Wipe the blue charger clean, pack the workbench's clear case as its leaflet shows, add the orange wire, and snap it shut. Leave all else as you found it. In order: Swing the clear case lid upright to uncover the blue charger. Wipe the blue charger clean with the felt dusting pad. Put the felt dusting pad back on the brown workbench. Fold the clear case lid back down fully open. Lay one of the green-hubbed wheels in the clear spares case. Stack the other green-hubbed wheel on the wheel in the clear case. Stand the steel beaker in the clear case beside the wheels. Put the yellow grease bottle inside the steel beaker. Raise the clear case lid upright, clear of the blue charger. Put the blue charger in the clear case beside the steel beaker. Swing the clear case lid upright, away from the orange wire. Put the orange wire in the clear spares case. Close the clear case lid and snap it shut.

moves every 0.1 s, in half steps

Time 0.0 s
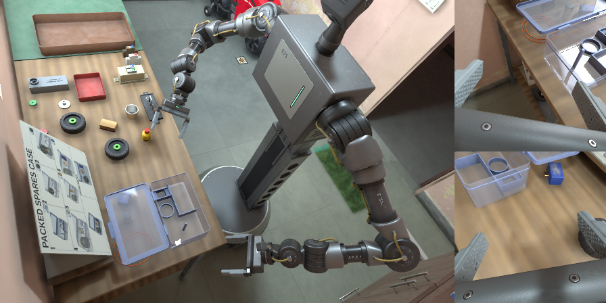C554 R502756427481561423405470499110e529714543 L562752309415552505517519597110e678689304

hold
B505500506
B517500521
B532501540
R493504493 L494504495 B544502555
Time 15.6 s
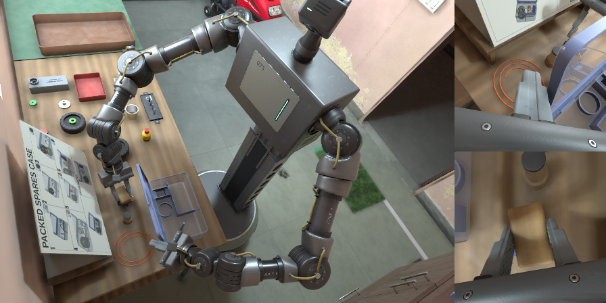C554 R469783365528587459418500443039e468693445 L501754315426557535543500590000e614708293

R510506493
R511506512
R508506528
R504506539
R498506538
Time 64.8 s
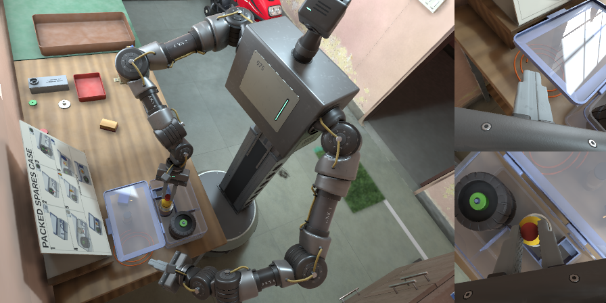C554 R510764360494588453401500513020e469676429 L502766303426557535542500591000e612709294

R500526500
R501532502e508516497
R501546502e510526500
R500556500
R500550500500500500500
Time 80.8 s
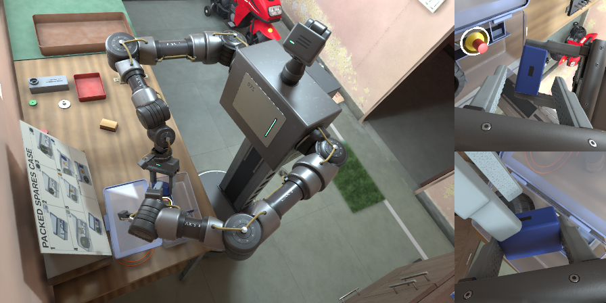C554 R505752362515585449413536534061e458678445 L502745358513563577493423564056e555682303

L506526532
L504522529
L503514518
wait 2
L500500500
hold
L500500500500502500460
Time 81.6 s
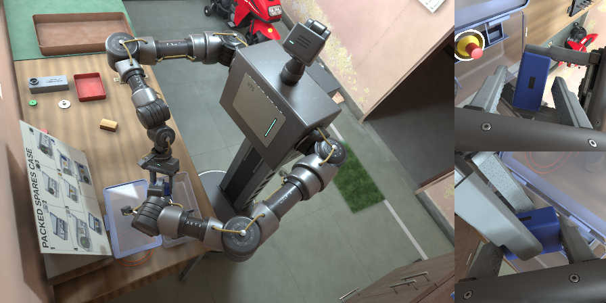C554 R505752362515585449413536534061e458678445 L503749363513562577493423564056e556686303

L500498500500502500460
L500498500500500500460
L501500502500500500460
L501500502500500500464
hold
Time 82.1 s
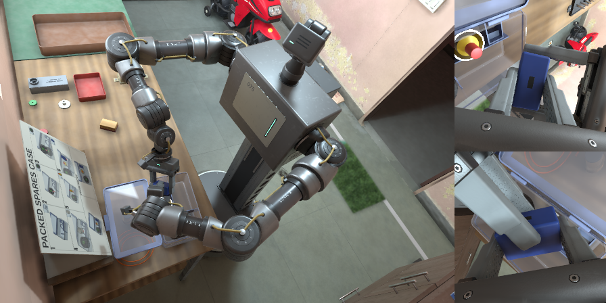C554 R505752362515585449413536534061e458678445 L503748363513562577493423563031e555686303

L500500500
hold
hold
R500500500500500500519
hold
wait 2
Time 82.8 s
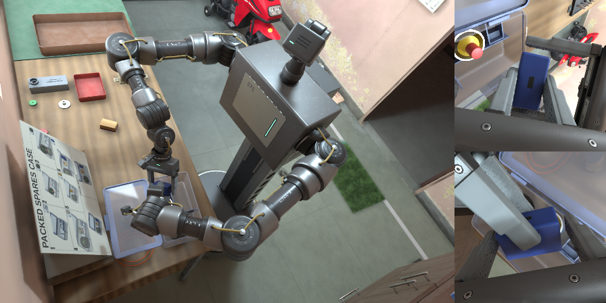C554 R505752362515585449413536534080e458678445 L503749363513562577493423564031e555686303

hold
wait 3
R498488507
R494468519
R490448534
R488440548
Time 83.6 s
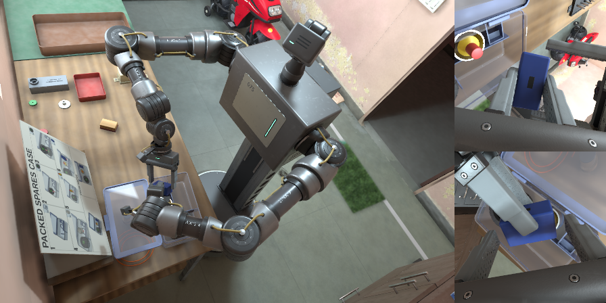C554 R504746366515585449413536534080e457674448 L503749362513562577493423563031e555686303

R484452563497498502500 L504504502492496503500
R479482580492496509500 L508510501483490507500
R469514590486496515500 L514518502468484511500
R459534587484494519500 L518524501455476516500
R445548563481494521500e501562620 L521526502446470517500
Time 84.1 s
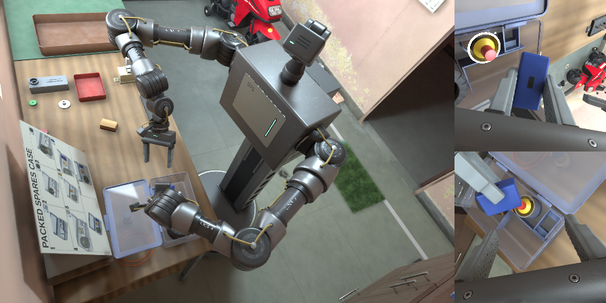C554 R496745385508581441409530528080e453675471 L506753363499580560490440579031e562688297

R428558530476492528500 L523528501443468520500
R417564499474492532500 L523526498443468520500
R413566482474492532500 L525526497441470521500
R411564473474492529500 L523522498441470521500e439444545
R412560471474492529500 L523520498443470520500e410414581
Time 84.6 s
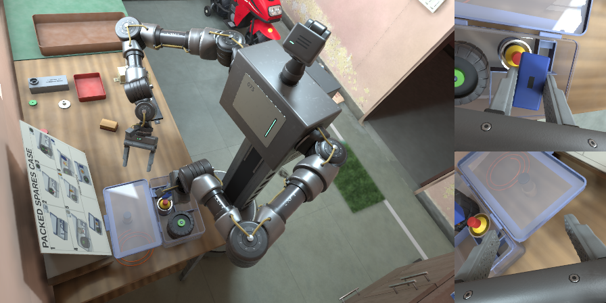C554 R476761384495567426402511517080e457695492 L512759362473595513474480594031e559683299

R421552474477494527500 L522516496450472517500e400404603
R440540479481496521500 L516512495462478513500e416424606
R462526486487496512500 L511506495476486508500e445452580
R483512487492498506500 Le474476542
R497500492
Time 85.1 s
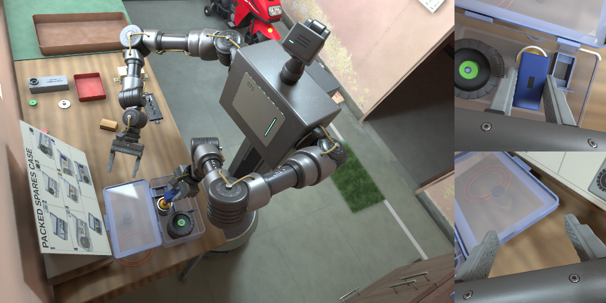C554 R465768381489557419401500513080e461705496 L514761362465593486462500593031e542668319

L502500499500500500500
hold
hold
R500500500
hold
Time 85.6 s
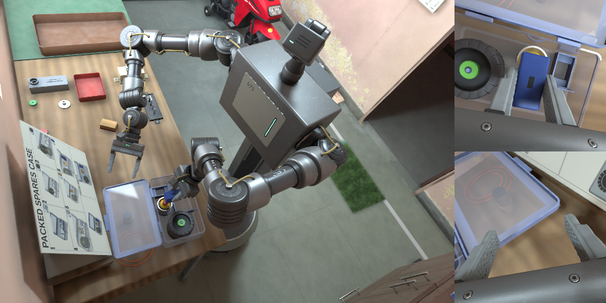C554 R465768380489557419401500513080e461705495 L514761362465593486462500593031e542668319

R502500496 L502500499
hold
hold
hold
R500500500500500500460 L487500519e486488525
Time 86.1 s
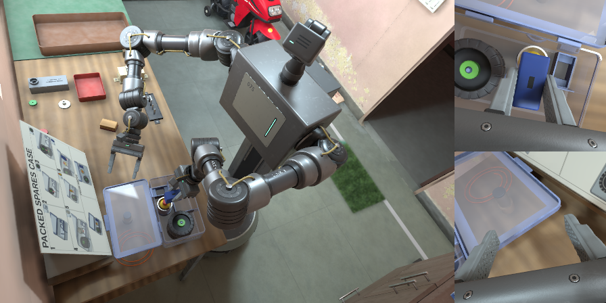C554 R465768380489557419401500513080e461705495 L515761362465593486462500593031e542668319

R500500500500500500460 L472502540500502500500e473474552
R500500500500500500460 L458504558500504500500e465482570
R500500503500500500460 L452506567500504500500
R500498500500500500460 L458518561500504500500
R502498499500500500462 L467536549
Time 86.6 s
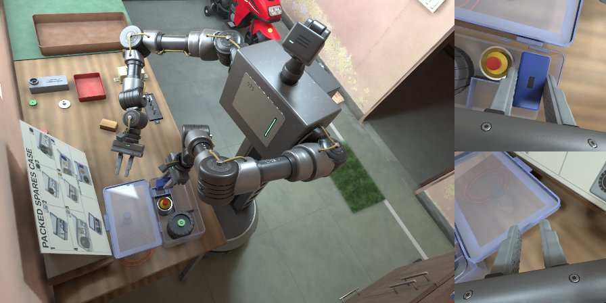C554 R465768380489557419401500513016e461705495 L505764376466593487465500594031e536666333

L482558526
L493572510501502502500e499576506
L500570500
L502556499
L502530499
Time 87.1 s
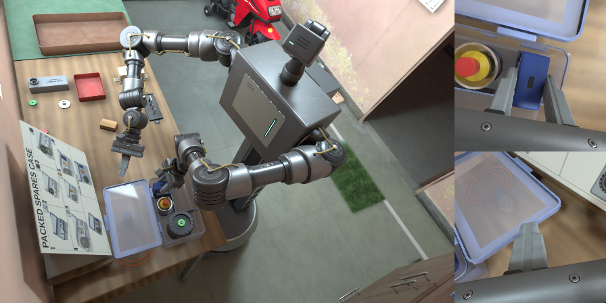C554 R465768380489557419401500513000e461705495 L503779378465593487466500594031e534681336

L501512502
hold
hold
hold
L502506499
L503510498
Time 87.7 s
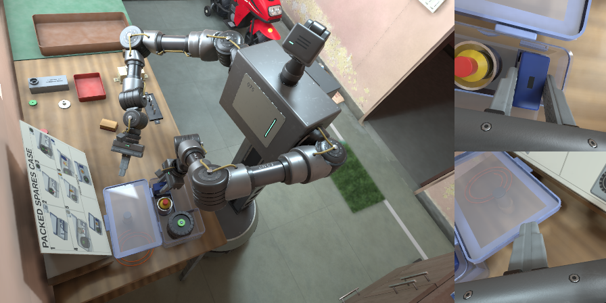C554 R466768380489557419401500513000e461705495 L503780378465593488466500594031e535683336

L502516499
R500500500 L500514497
L499520498497500500500
L499526498
hold
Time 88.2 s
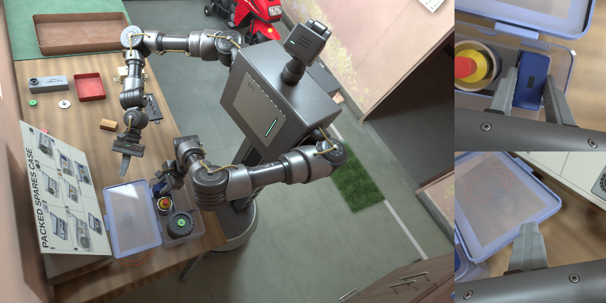C554 R466768380489557419401500513000e461705495 L503782378465593487466500594031e535684336

L503524500
hold
L506518501
hold
L506512501
L504502499
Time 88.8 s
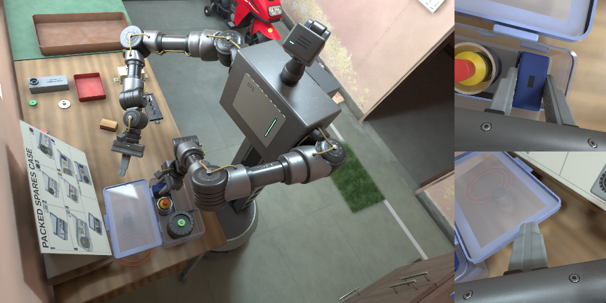C554 R466768380489557419401500513000e461706495 L503782378465593487466500594031e535685336

L503492500500500503500
L500484500498500507500
L500480500495500514500
L500484500493502518500
L500492500495502516500
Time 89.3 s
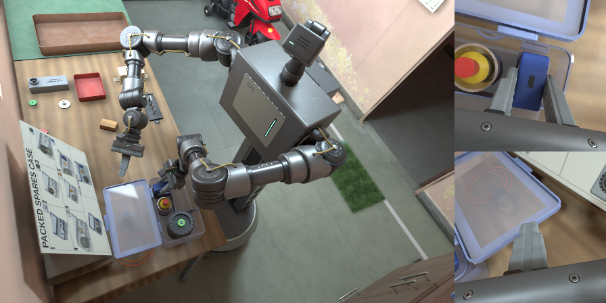C554 R466768380489557419401500513000e461705495 L503779378458589485466500594031e534683337

hold
L500500500500500503500
hold
hold
L501506502498498501500
L500512500
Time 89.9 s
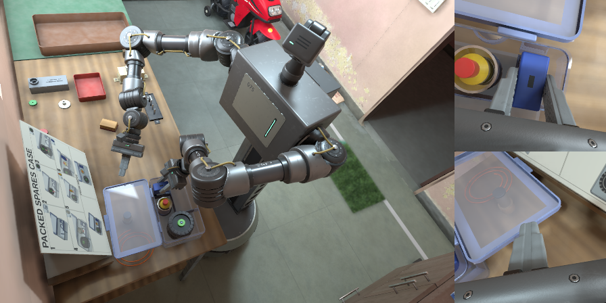C554 R466768380489557419401500513000e461705495 L503779378454587483466500594031e534684339

L502516499500498500500
L500514497
L502516499
L500516500e505520496
Le505516496
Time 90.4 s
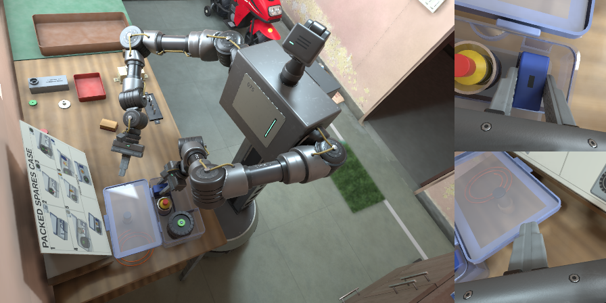C554 R466768380489557419401500513000e461705495 L503783378454587483465500594031e534688339

hold
hold
hold
L501500502500500500510
L501500502500500500504
hold
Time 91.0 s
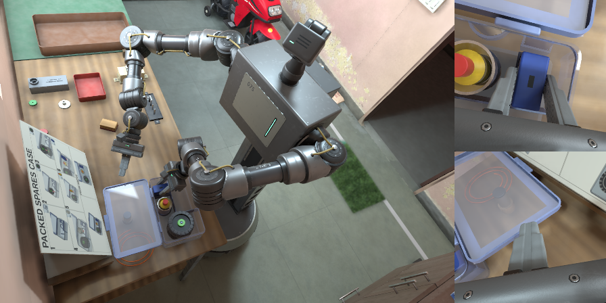C554 R466768380489557419401500513000e461705495 L503784378454587483465500594040e534689338

L500500500
hold
hold
L502490499
L502476499
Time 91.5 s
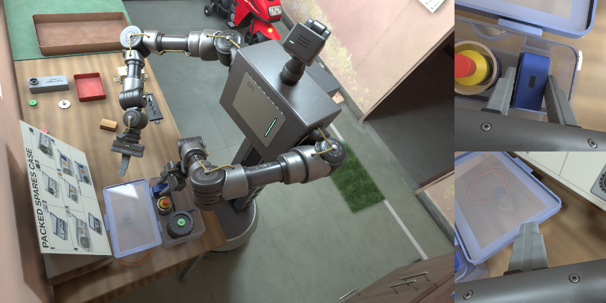C554 R465768380489557419401500513000e461705495 L503783377454587483465500594035e534688338

R505512504500502500500 L502450499
R513536508501506502500 L502422499
R517554503501508502500 L503404488498504501500e495404494
R511556487500506500500 L515406469498508501500e508392474
R502550472 L529426442500518503500e529412432
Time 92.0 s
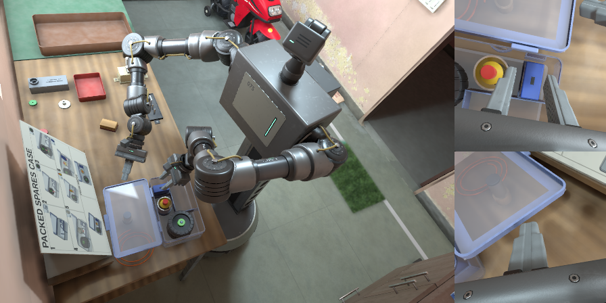C554 R468778379486557419402500517000e463711493 L505763374453587484469501595035e534671336

R496544461 L543456414502526503500e561460373
R494540455 L552482395502534503500e594508330
R492532452 L556490390501536504500
R493506463 L555494393501536504500
R491464482 L554496394501536504500
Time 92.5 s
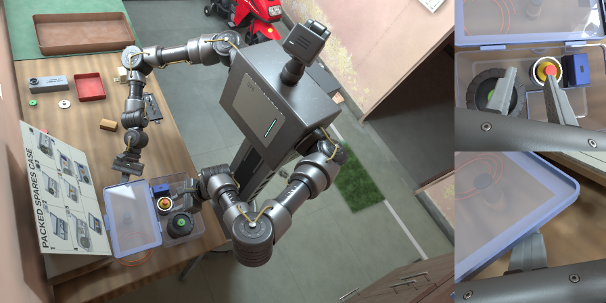C554 R466784370486557419402500517000e464718483 L517759349448585499496499600035e558670299

R494426495 L547494391501536504500
R504414502 L539498387499536506500
R519418506e479452513 L524500383500536507500e684522432
R528420511 L508506380500534507500e647508457
R537432513 L491508380501532504500e599500477
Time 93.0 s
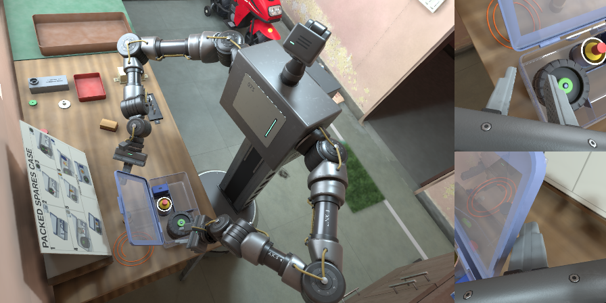C554 R469764371485557419402500518000e460707486 L523759321446583515525499597035e603677275

R538448514 L476512386501530504500
R538462514 L455516394500530503500
R537470513 L434520410500526503500
R529478509 L414524429500520503500
R515488507 L398528448500514503500
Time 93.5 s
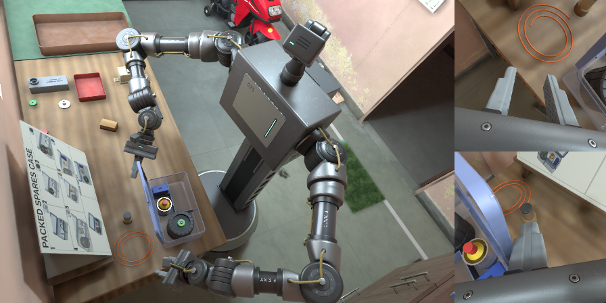C554 R478756374485557419402500518000e459703488 L509764299448581527545499589035e603679275

R504498502 L393530469500512503500
L397530491498508501500
L409530512498504501500
L418528527
L430528536
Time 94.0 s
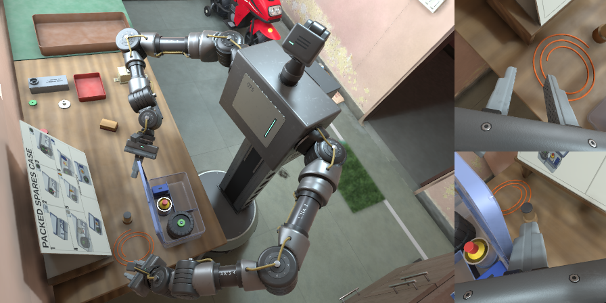C554 R478756374486557419402500518000e459703488 L486771299449581529550500587035e580686284

L440524537
L458518528
L478510514
hold
hold
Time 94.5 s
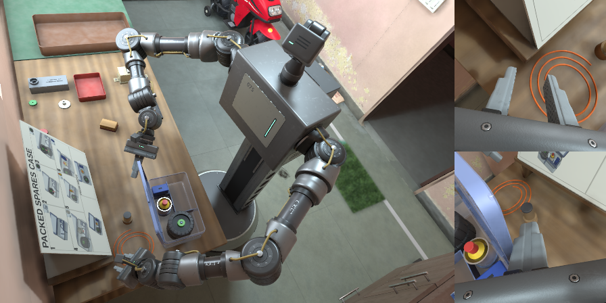C554 R478756374486557419402500517000e459703488 L479774303449581529550500587035e571689290

hold
hold
hold
R500500503
hold
hold
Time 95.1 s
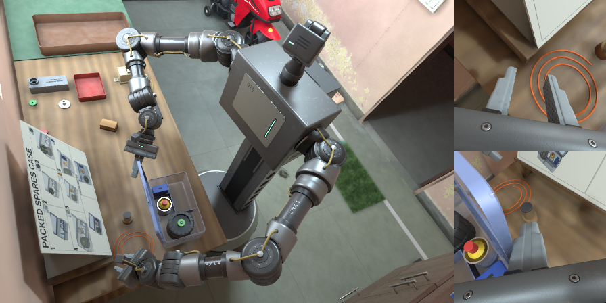C554 R478756374486557419402500518000e459703488 L479774303449581529550500587035e571689290

hold
L497520510500492500509
L496540518500484500500
L495556526500478500500
L492554523500478500500
L493550525500484500500
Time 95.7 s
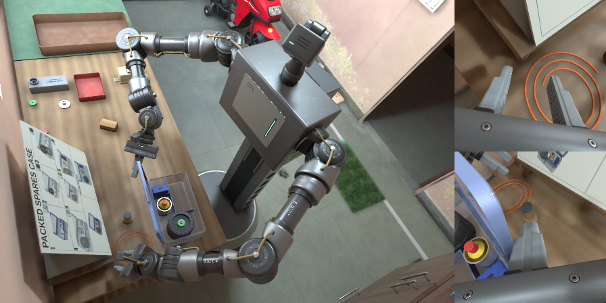C554 R478756374486557419402500518000e459703488 L478783307446581522539500592044e571696292

L492542523
L494536522
L493534518
L495528511
L499524506
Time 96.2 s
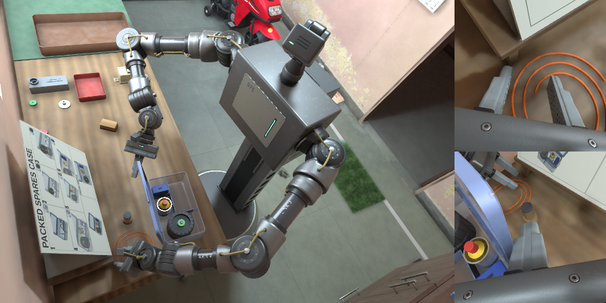C554 R478756374486557419402500518000e459703488 L476792312445581521536500593044e568703297

hold
hold
hold
L500502507500508497482
L498502514499516496500
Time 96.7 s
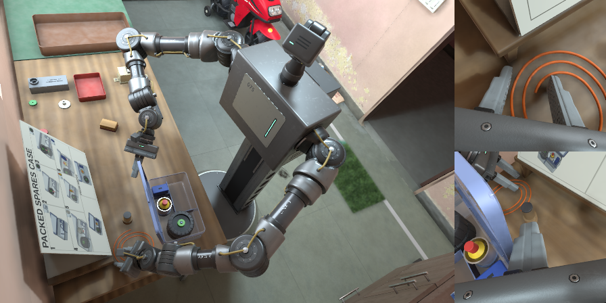C554 R478756374486557419402500517000e459703488 L476794312445581521536500593044e567704297

L497502520498522494500
R498500501 L495502524496524495500
L492502526496528495500
L487502527495532494500
L486502525495532494500
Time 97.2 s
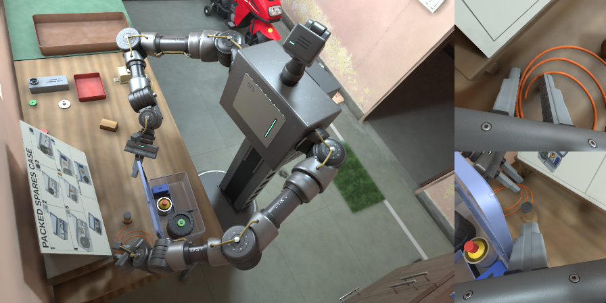C554 R478756374486557419402500517000e459703488 L475794317455584530556500583026e560702303

L488502521496530495500
L492502513498518497500
hold
hold
hold
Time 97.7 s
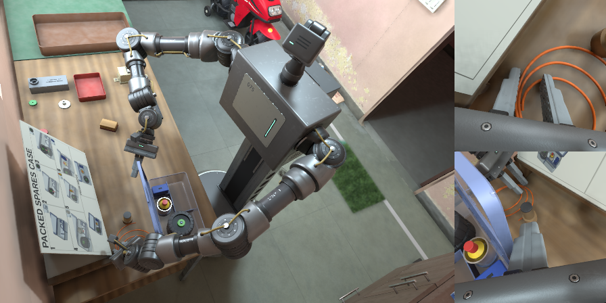C554 R477756374486557419402500518000e459703488 L473794320462586534567500574026e554701309

L500502500500500500474
hold
hold
hold
hold
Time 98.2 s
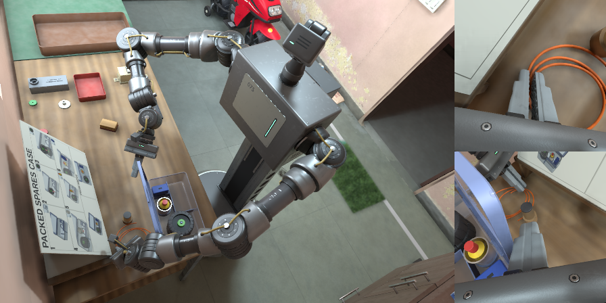C554 R478756374486557419402500518000e459703488 L474794320462586534567500574005e554701309

hold
hold
hold
hold
L503490498
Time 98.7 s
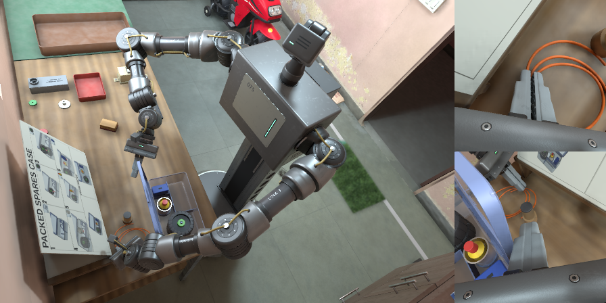C554 R477756374486557419402500517000e459703488 L473794320462586534567500574002e554701309

L508478497
L511462492500498500500
L513454488499496498500
L514444482496492495500
L516438481495490494500
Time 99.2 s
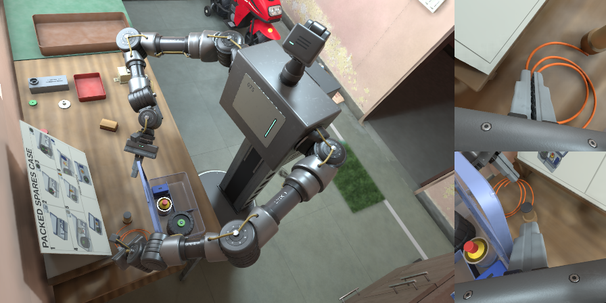C554 R477756374486557419402500517000e459703488 L476784318462587531564500577002e558693302

L516432481495488494500e518438470
L514428482496488495500e517436473
L515420479496484495500
L516412481496480495500
L516408481498476494500
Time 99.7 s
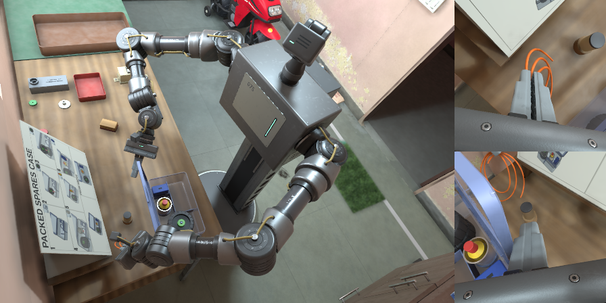C554 R477756374486557419402500517000e459703488 L480764313462590523553500585002e563678295

L516406481498476494500
L513406481498476494500
L515410479497478492500
L513422483498480494500
L511440487496484495500
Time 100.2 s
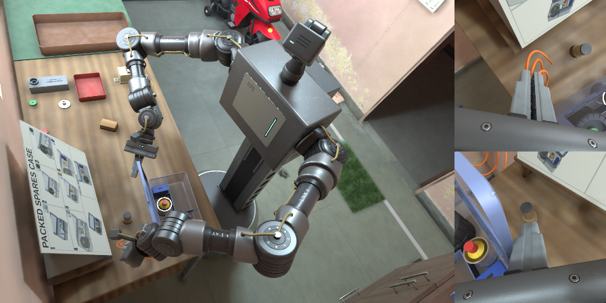C554 R477756374486557419402500517000e459703488 L483743308463592515536500593002e568663292

L505468494
hold
hold
L500500500
hold
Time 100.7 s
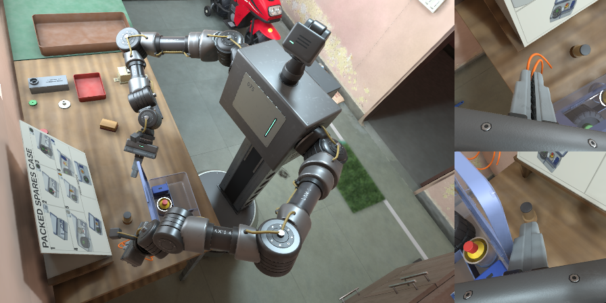C554 R477756374486557419402500517000e459703488 L483741308463592513534500594002e569660292

hold
hold
hold
hold
hold
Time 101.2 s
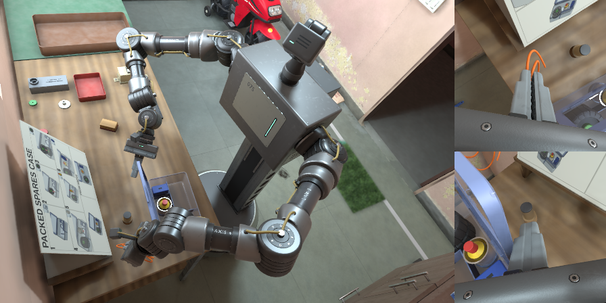C554 R477756374486557419402500517000e459703488 L484740308463592513534500594002e569660292

hold
hold
hold
hold
hold
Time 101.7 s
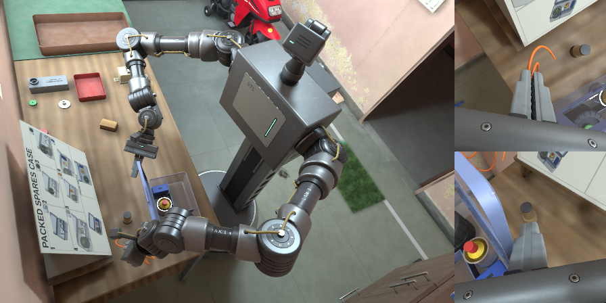C554 R477756374486557419402500517000e459703488 L484741308463592513534500594002e569660292

hold
hold
hold
hold
hold
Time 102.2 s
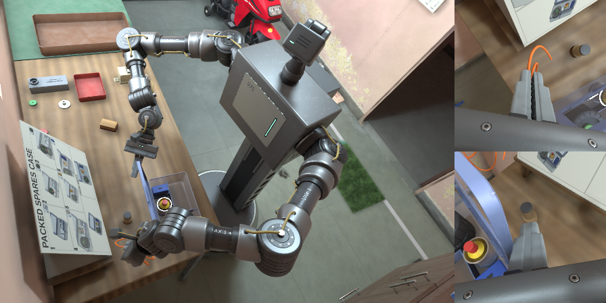C554 R477756374486557419402500518000e459703488 L484740308463592513534500594002e569660292

hold
hold
hold
hold
hold
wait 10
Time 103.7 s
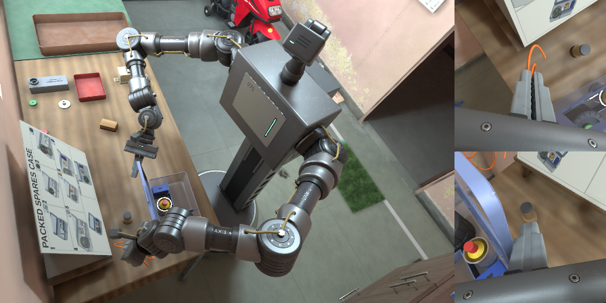C554 R477756374486557419402500517000e459703488 L484740308463592513534500594002e569660292

hold
hold
hold
hold
hold
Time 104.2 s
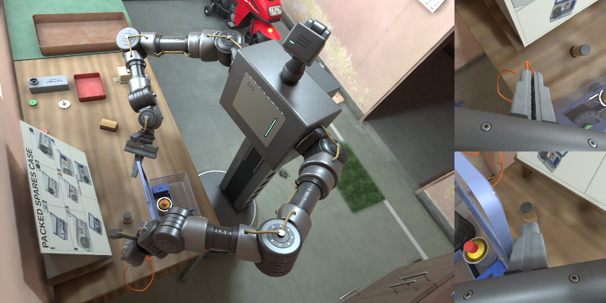C554 R477756374486557419402500517000e459703488 L484740308463592513534500594002e569660292

hold
hold
hold
hold
hold
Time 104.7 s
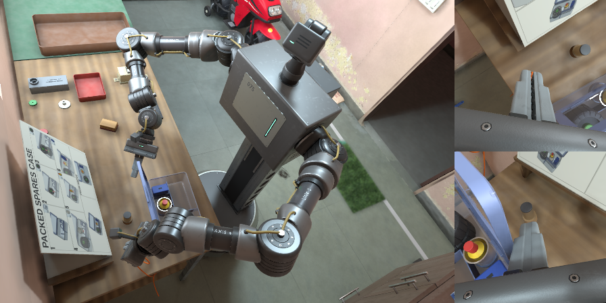C554 R477756374486557419402500517000e459703488 L484740308463592513534500594002e569660292

hold
hold
hold
hold
hold
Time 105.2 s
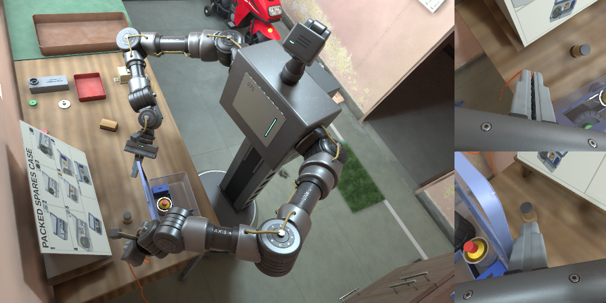C554 R477756374486557419402500517000e459703488 L484740308463592513534500594002e569660292

hold
hold
hold
hold
hold
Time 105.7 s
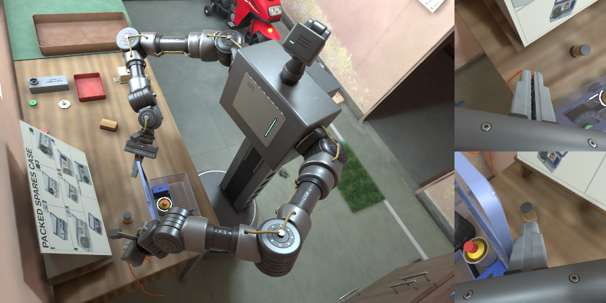C554 R477756374486557419402500517000e459703488 L484740308463592513534500594002e569660292

hold
hold
hold
hold
hold
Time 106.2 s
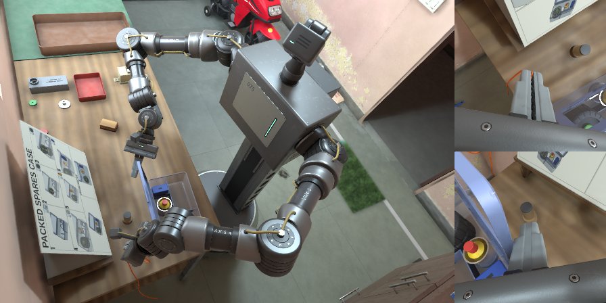C554 R477756374486557419402500517000e459703488 L484740308463592513534500594002e569660292

L502472499
L503442500500502500500
L503408500500506500500
L506394501500508500500
L504382499500508500500
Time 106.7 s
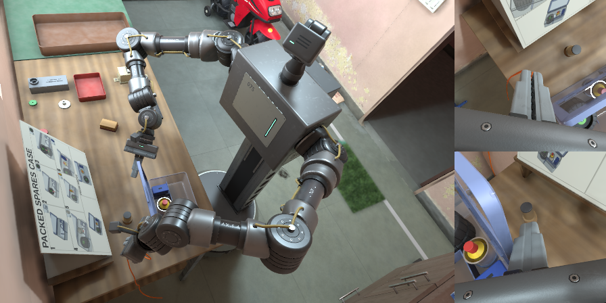C554 R477756374486557419402500517000e459703488 L484726307464592514537500593002e571651292

L506382501502508499500
L507382502502508499500
L515384507500508500500
L535396521500512500500
L558412539500518500500e550440501
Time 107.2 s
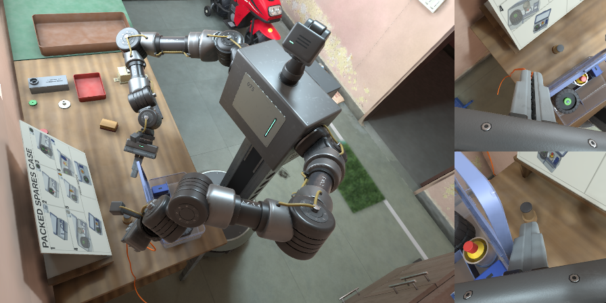C554 R477756374486557419402500517000e459703488 L487697309465592517544500590002e575635296

L579442556500522500500
L591470570500524500500
L592496581502528499500
L585512589500532497500
L575526599500536497500
